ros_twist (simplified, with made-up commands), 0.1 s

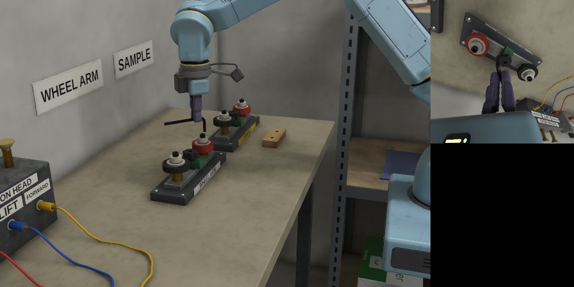R 595 144 997, 1 0 -100, -67 74 0, 5. Camera 190 1119 1337, 33 -87 -36, -94 -34 -3

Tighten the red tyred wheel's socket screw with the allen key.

twist: {linear: {x: 0.002, y: -0.048, z: 0.006}, angular: {x: -0.04, y: 0.01, z: 1.93}}
gripper: {position: 0.004}
